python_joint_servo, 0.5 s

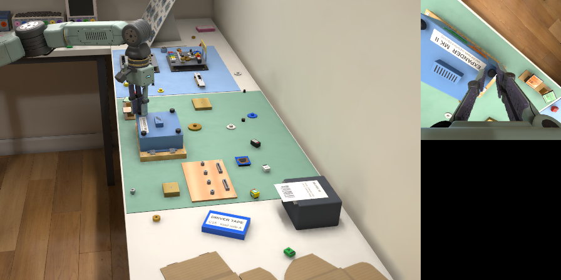R joints -34 101 85 66 82 98 110, 855 -4 869, 0 0 -100, -59 80 0, 21. Torso joints 568. Base. Camera 771 -1515 1578, 18 86 -48, 98 -19 2
arm.servo_j([-0.585, 1.759, 1.487, 1.158, 1.428, 1.717, 1.913])
arm.gripper.move(0.021)
torso.move(0.568)
base.move(0.000, 0.000, 0.000)

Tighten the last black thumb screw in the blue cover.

arm.servo_j([-0.590, 1.788, 1.531, 1.164, 1.388, 1.689, 0.852])
